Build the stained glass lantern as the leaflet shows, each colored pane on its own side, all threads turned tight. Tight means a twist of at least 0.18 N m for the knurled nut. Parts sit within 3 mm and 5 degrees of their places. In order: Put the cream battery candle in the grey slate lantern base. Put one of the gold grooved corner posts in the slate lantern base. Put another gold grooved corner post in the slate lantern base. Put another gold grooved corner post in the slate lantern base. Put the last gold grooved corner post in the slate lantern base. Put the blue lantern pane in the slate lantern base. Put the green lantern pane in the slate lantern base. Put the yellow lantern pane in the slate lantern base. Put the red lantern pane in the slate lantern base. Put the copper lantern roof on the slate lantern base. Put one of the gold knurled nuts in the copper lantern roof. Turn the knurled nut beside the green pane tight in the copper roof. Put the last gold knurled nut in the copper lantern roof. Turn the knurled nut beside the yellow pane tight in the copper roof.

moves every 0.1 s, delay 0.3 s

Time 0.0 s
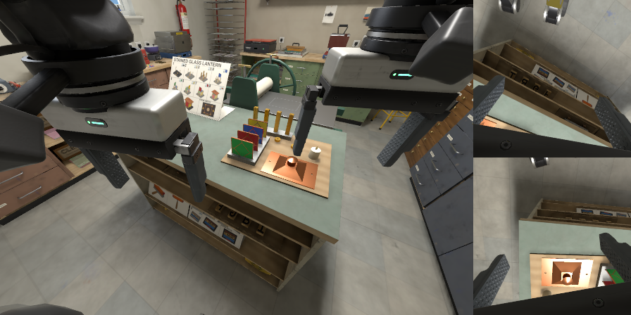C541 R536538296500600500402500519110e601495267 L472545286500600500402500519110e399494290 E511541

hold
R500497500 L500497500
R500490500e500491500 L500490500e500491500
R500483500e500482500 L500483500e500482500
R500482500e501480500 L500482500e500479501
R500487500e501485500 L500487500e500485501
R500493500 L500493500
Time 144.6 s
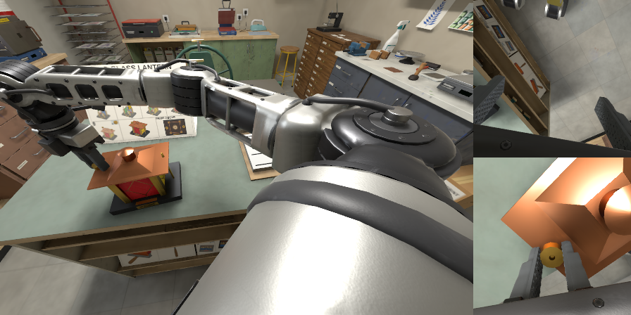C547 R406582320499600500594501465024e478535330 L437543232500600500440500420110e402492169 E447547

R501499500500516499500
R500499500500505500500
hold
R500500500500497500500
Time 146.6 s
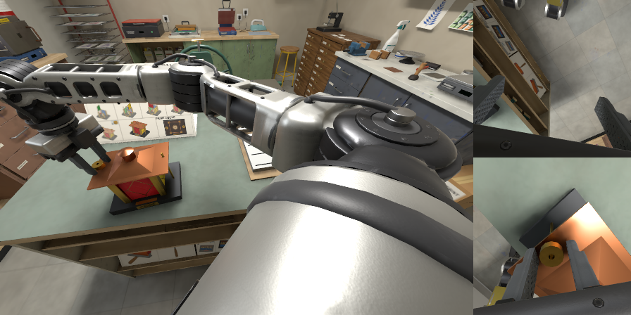C547 R406582320500600500513500599035e478533331 L437543232500600500440500420110e402492169 E447547

R500500500500443500500
R500500500500443499500
R500500500500444499500
R500500500499444500500
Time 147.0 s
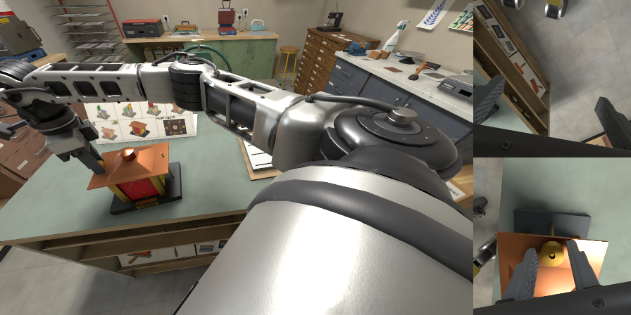C547 R406582320500600500427500569035e478532331 L437543232500600500440500420110e402492169 E447547

R500500500499443500500
R500500500500443500500
R500500500500443500500
R500500500500444500500
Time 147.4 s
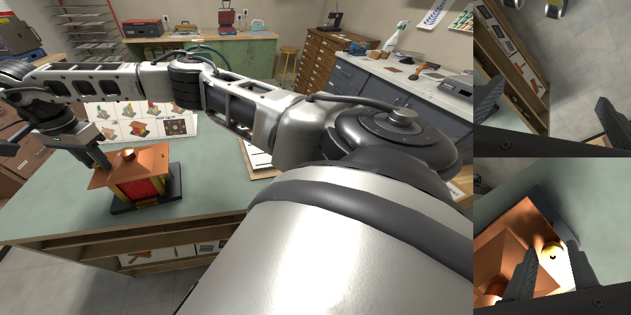C547 R406581320500600500400500503035e478531331 L437543232500600500440500420110e402492169 E447547

R500500500500444500500
R500500500500445500500
R500500500500456500500
R500500500500470500500
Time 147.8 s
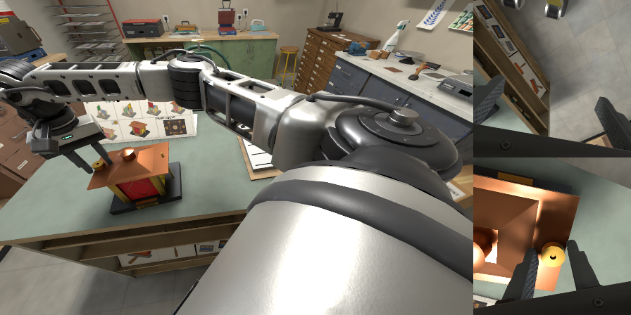C547 R406581320500600500431500428035e478531331 L437543232500600500440500420110e402492169 E447547

R500500500500484500500
hold
hold
R500500500500500500465
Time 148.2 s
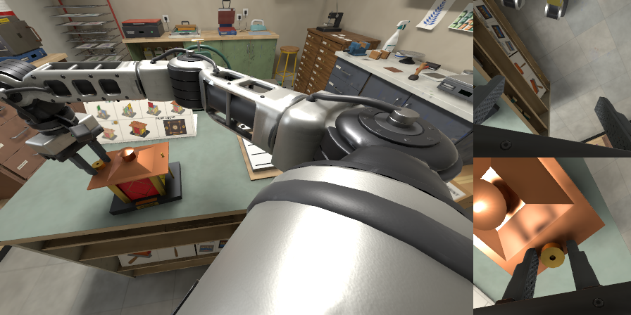C547 R406582320500600500481500402035e478530331 L437543232500600500440500420110e402492169 E447547

hold
hold
hold
hold
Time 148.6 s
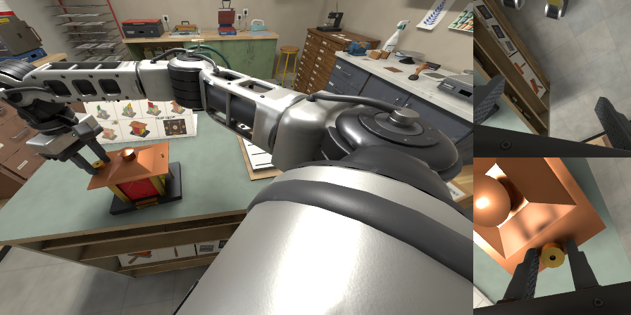C547 R406582320500600500484500401025e478530331 L437543232500600500440500420110e402492169 E447547

hold
R500500500500517500500
R500500500500534500500
R500500501500546500500
R500500501500552500500
R500500501500556500500
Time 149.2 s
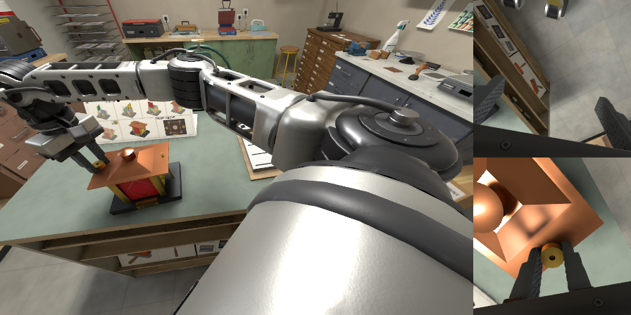C547 R406582320500600500467500405025e478530331 L437543232500600500440500420110e402492169 E447547

R500500501500557500500
R500500501500557500500
R501500501500557500500
R501500501500557500500
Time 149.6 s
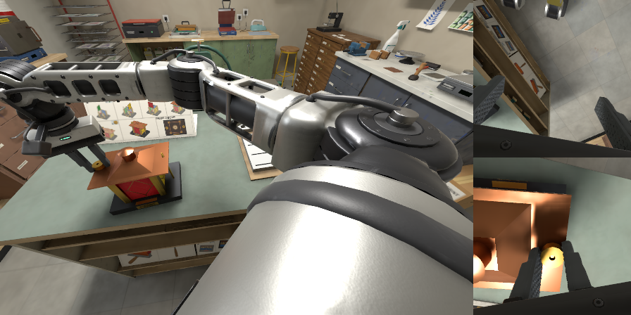C547 R406582320500600500411500455025e478531331 L437543232500600500440500420110e402492169 E447547

R501500501500556500500
R501500501500556500500
R501499501500557499500
R501499501500557499500e500504499
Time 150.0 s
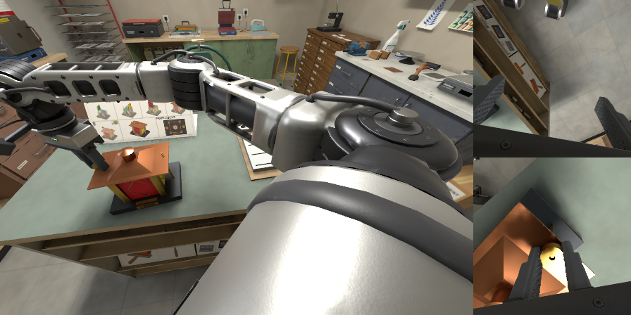C547 R406582320500600500411500545025e478531331 L437543232500600500440500420110e402492169 E447547

R501499501500557500500
R502499501501557500500
R502499501501557500500
R502499500500556499500
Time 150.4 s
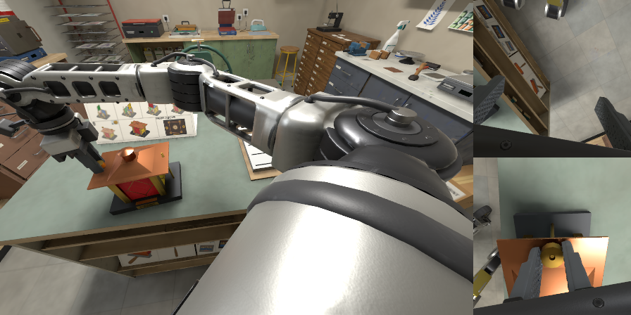C547 R406582320500600500464500593025e478532330 L437543232500600500440500420110e402492169 E447547

R501499500500556500500
R501499500500557500500
R501499500500557500500
R501499500500557500500
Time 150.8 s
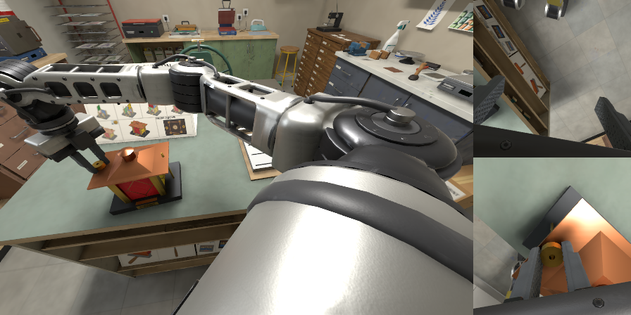C547 R406582320500600500545500589024e478533331 L437543232500600500440500420110e402492169 E447547

R501499500500557500500
R501499500500556500500
R501499500500556500500
R501499500500557500500
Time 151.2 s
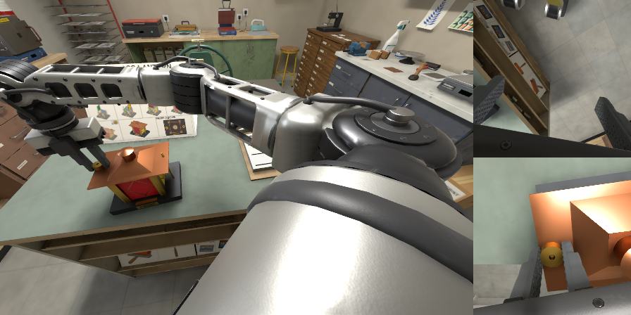C547 R406582320500600500597500526024e478534330 L437543232500600500440500420110e402492169 E447547

R501499500500555500500
R501499500500544500500
R501499500500530500511
R501499500500516500500
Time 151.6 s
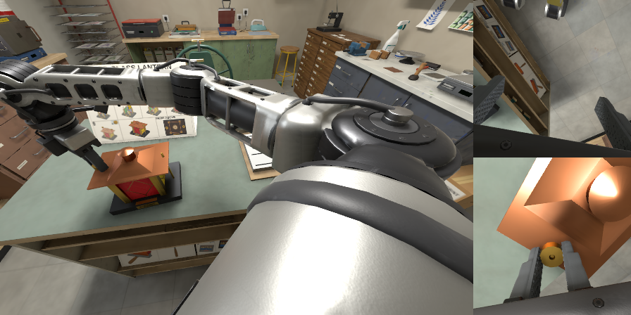C547 R406582320500600500584500446024e478534330 L437543232500600500440500420110e402492169 E447547

hold
hold
R500500500500497500500
R500500500500484500500
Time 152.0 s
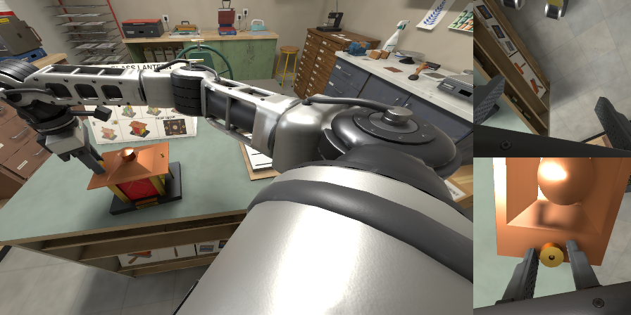C547 R406581320500600500558500419035e478535330 L437543232500600500440500420110e402492169 E447547

R500500500500468500500
R500500500500455500500
R500500500500447500500
R500500500500444500500
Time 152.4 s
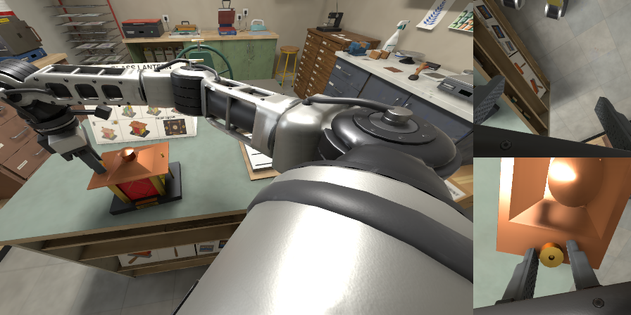C547 R406581320500600500570500429035e478535330 L437543232500600500440500420110e402492169 E447547

R500500500500444500500
R500500500500444500500
R500500500500443500500
R500500500500443500500
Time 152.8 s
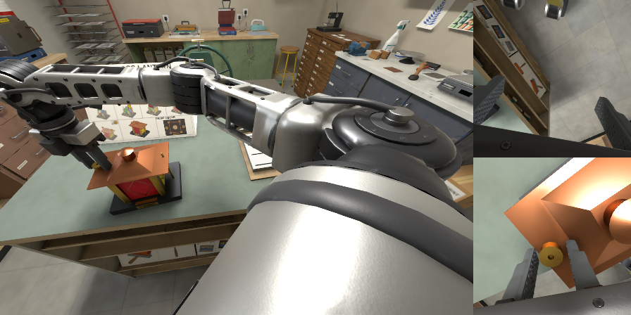C547 R407581320500600500600500498035e478534331 L437543232500600500440500420110e402492169 E447547

R500500500500443500500
R500500500500444500500
R500500500500444500500
R500500500500443500500
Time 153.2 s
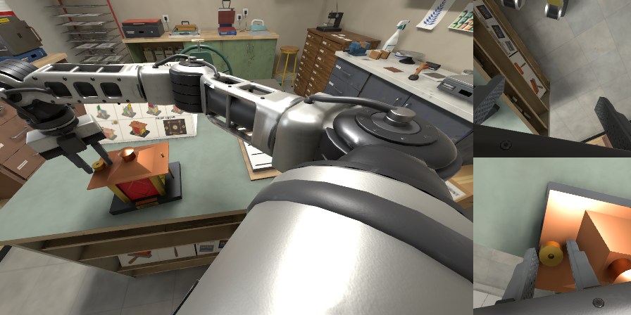C547 R407581320500600500568500573035e478533331 L437543232500600500440500420110e402492169 E447547

R500500500500443500500
R500499500500444500500
R499499500500444500500
R499500500500443500500
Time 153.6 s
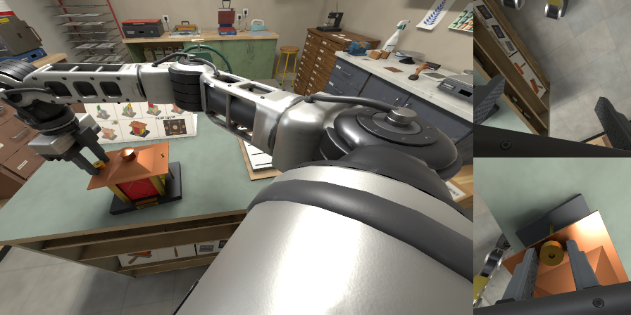C547 R407582320500600500491500600035e478532331 L437543232500600500440500420110e402492169 E447547

R500501500500443500500
R500500500500443500500
R500500500500444499500
R500500500500444499500
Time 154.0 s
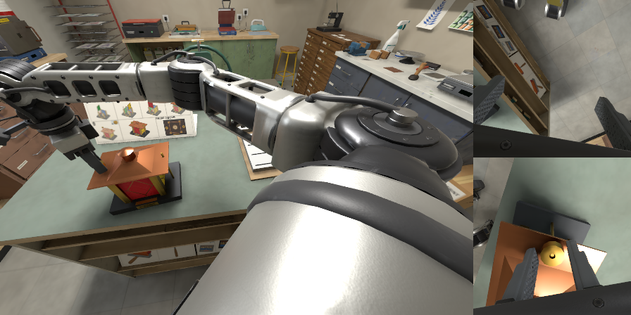C547 R406581320500600500420500560035e478531331 L437543232500600500440500420110e402492169 E447547

R500500500499443500500
R500500500499443500500
R500500500500444500500
R500500500500444500500
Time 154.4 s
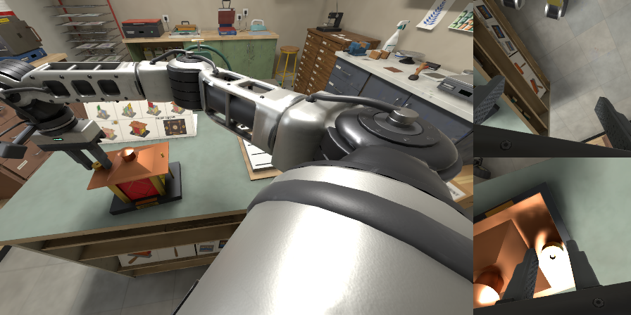C547 R406581320500600500404500471035e478531331 L437543232500600500440500420110e402492169 E447547

R500500500500445500500
R500500501500456500500
R500500500500470500500
R500500500500484500500
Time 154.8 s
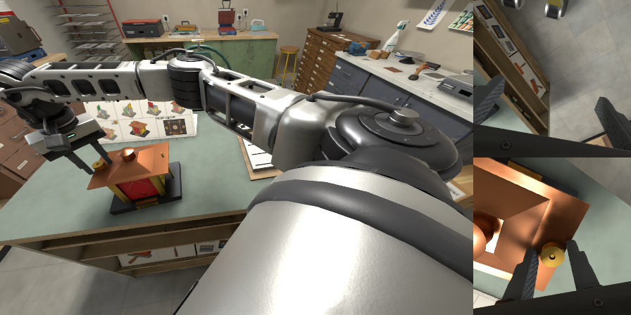C547 R406581320500600500456500410035e478530331 L437543232500600500440500420110e402492169 E447547

hold
hold
R500500500500500500465
hold
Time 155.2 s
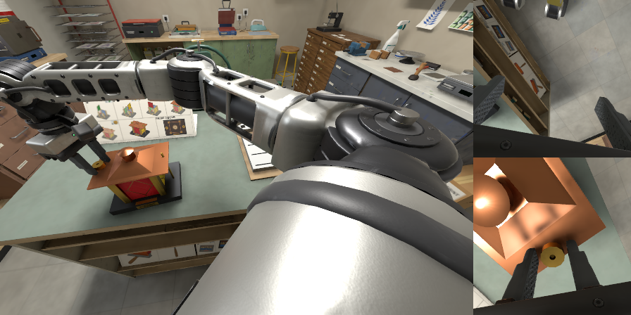C547 R406581320500600500484500401035e478530331 L437543232500600500440500420110e402492169 E447547

hold
hold
hold
hold
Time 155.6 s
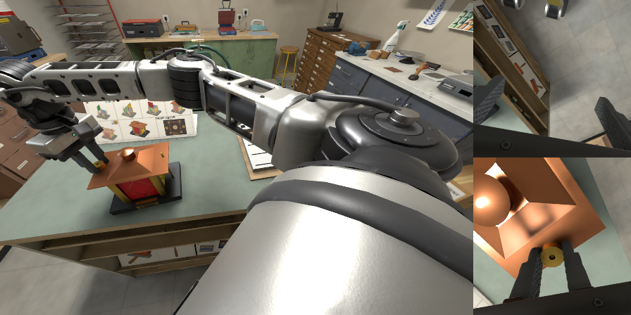C547 R406581320500600500484500401025e478530331 L437543232500600500440500420110e402492169 E447547

R500500500500516500500
R500500500500532500500
R500500500500544500500
R500500500500550500500
R500500501500553500500
R501500501500554500500
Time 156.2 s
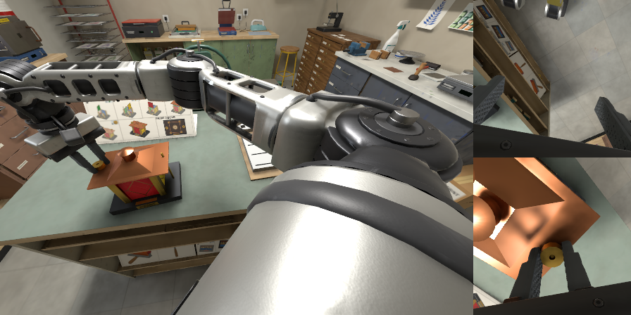C547 R406582320500600500447500415025e478530331 L437543232500600500440500420110e402492169 E447547

R501499501500554500500
R501499501500554499500
R501499501500554499500
R501499501501554500500
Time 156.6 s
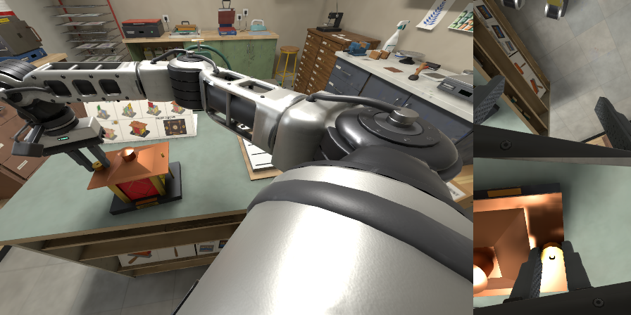C547 R406582320500600500405500469025e478531331 L437543232500600500440500420110e402492169 E447547

R501499500501554500500e501505500
R501499500500554500500
R501499500500553500500
R501499500500553500500
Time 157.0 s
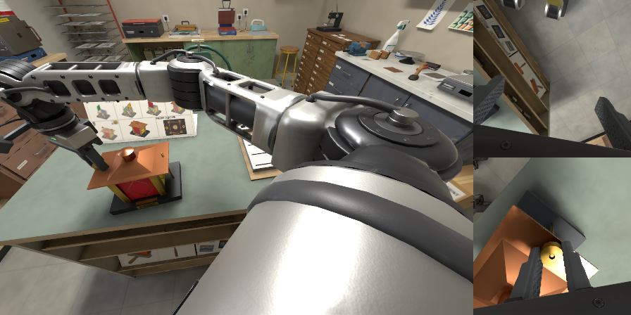C547 R406582320500600500411500546024e478531331 L437543232500600500440500420110e402492169 E447547

R501499500500554500500
R501499500500554500500
R501499500500554500500
R501499500500554500500
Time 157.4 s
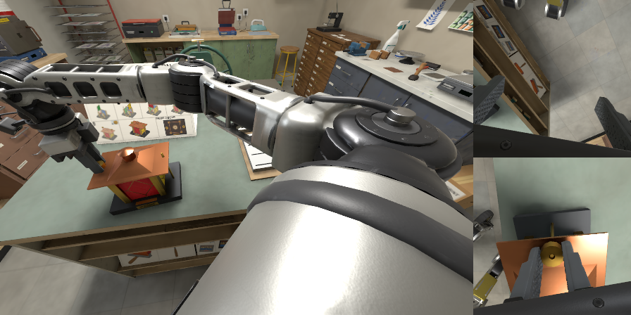C547 R406582320500600500480500598024e478533331 L437543232500600500440500420110e402492169 E447547

R501499500500554500500
R501499500500554500500
R501499500500554499500
R501499500500555499500
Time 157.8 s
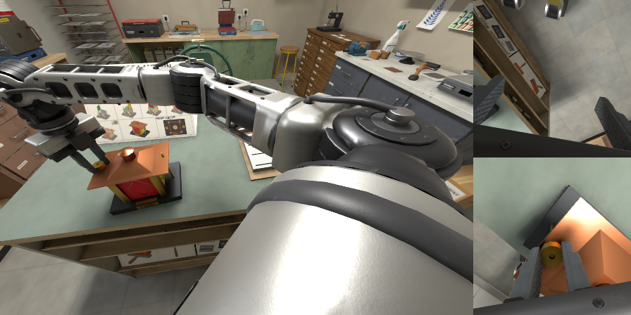C547 R406582320500600500547501588024e478533331 L437543232500600500440500420110e402492169 E447547

R500499501500556500500
R500499501501553500500
R501500501501543499500
R501500500500530500500
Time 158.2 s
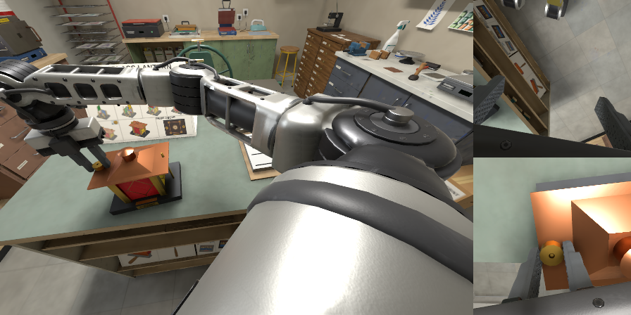C547 R406582320500600499596500529027e478534330 L437543232500600500440500420110e402492169 E447547

R501500500500516500500
hold
hold
hold
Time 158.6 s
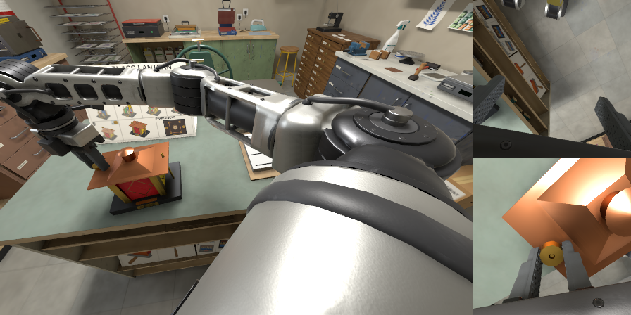C547 R406581320499600500597501474025e478534330 L437543232500600500440500420110e402492169 E447547

R501500500500501500515
hold
hold
hold
R500495500
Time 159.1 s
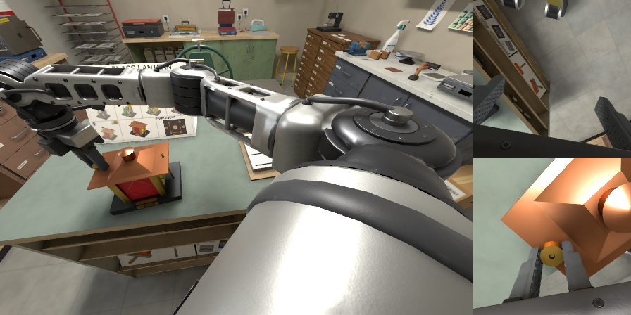C547 R406581320500600500596500473026e478534330 L437543232500600500440500420110e402492169 E447547

R500485500
R502474501
R506467503500500500503
R515466508500498499500
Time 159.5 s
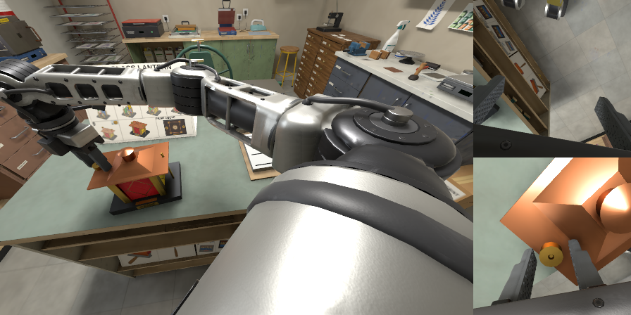C547 R407580320500600500596500472040e478533330 L437543232500600500440500420110e402492169 E447547

R529470514500493499500e524481520
R540480519500489500500e537485528
R546492522500486500500e547489530
R549503523499485500500e547496527
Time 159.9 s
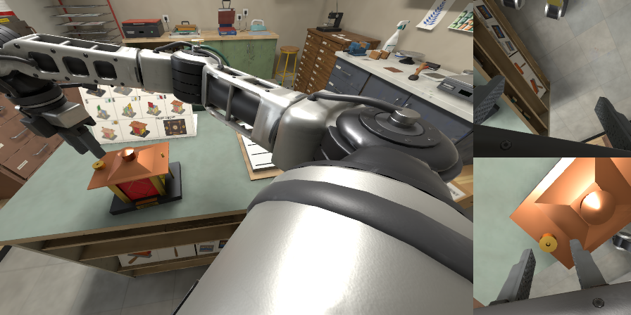C547 R411567322500600500597500475043e483526335 L437543232500600500440500420110e402492169 E447547

R549510524499484499500
R549514524500482499500
R548515523500481499500
R548515523499481499500
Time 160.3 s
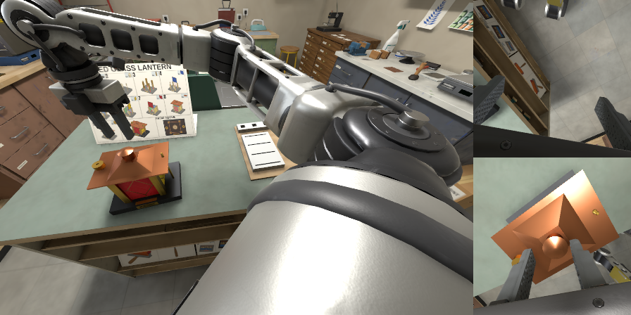C547 R431564332499600500600501495043e503524347 L437543232500600500440500420110e402492168 E447547

R548515523499480500500
R548515523500480500500
R547515523500479500500
R547515523500479499500
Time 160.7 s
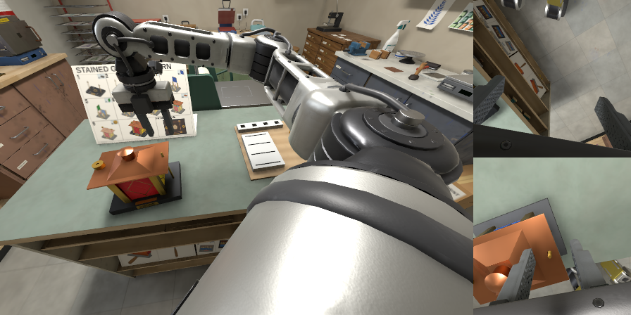C547 R449569340500600500598500519043e519527351 L437542232500600500440500420110e402492168 E447547

R548514523500478499500
R548514523500478500500
R548514523500478500500
R547515523500478500500
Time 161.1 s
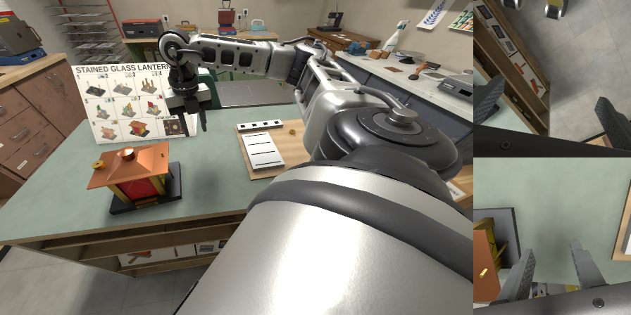C547 R472576352500600500586500551043e546531350 L437542232500600500440500420110e402492168 E447547

R547515523500478500500
R548514523500478499500
R548514523500478499500
R547515523500479500500
